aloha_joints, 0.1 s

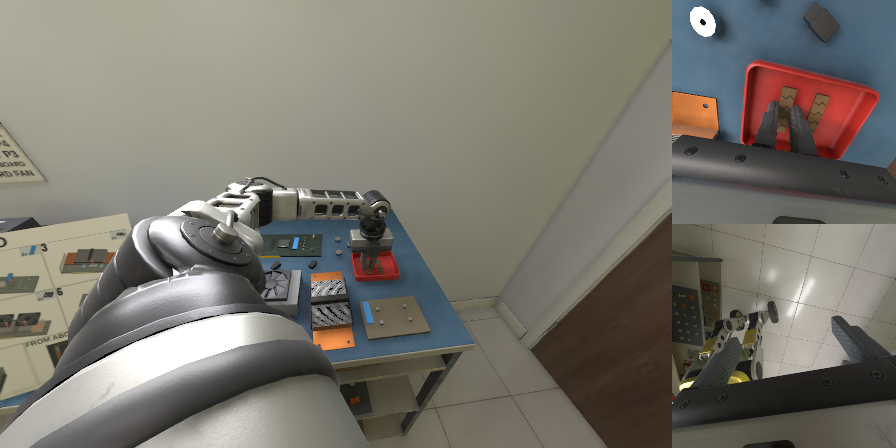R joints 50 88 -21 128 -72 114 -137, 280 -356 1143, 0 0 -100, 0 -100 0, 110. L joints 44 66 -57 87 -107 79 78, 426 424 866, 0 0 -100, 88 -48 0, 15. Torso joints 472. Base. Head 57 36. Camera 87 74 1361, 44 68 -58, 84 -54 0
[0.765, 1.154, -0.991, 1.513, -1.860, 1.385, 1.363, 0.13, 0.880, 1.531, -0.358, 2.228, -1.254, 1.993, -2.392, 1.00, 0.472, 0.000, 0.000, 0.000, 1.000, 0.620]

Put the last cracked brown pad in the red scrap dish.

[0.760, 1.160, -0.988, 1.518, -1.856, 1.374, 1.362, 0.27, 0.880, 1.531, -0.358, 2.228, -1.254, 1.993, -2.391, 1.00, 0.472, 0.000, 0.000, 0.000, 0.997, 0.620]
